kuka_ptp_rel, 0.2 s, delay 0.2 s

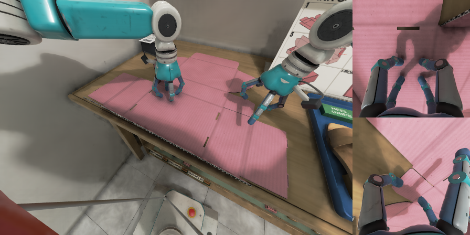R joints 49 23 -50 75 58 -80 -35, 496 -96 38, 3 24 -97, 12 96 24, 44, tips 0 -29 111, 96 0 109, 0 28 111, -96 0 108. L joints 47 34 -58 85 57 -85 -89, 459 187 17, -1 0 -100, 79 61 -1, 46, tips 0 30 123, 29 0 123, 0 -29 123, -30 0 123. Torso joints 479. Base. Head 22 51. Camera 147 29 306, 58 24 -78, 38 -93 0

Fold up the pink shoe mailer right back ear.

R: PTP_REL {A1 0.09, A2 -0.11, A3 0.00, A4 -0.33, A5 0.05, A6 0.05, A7 -0.16}
R: GRIP(44.1)
L: PTP_REL {A1 -0.29, A2 -0.52, A3 -0.32, A4 -1.16, A5 -0.37, A6 0.83, A7 -0.49}
L: GRIP(45.9)
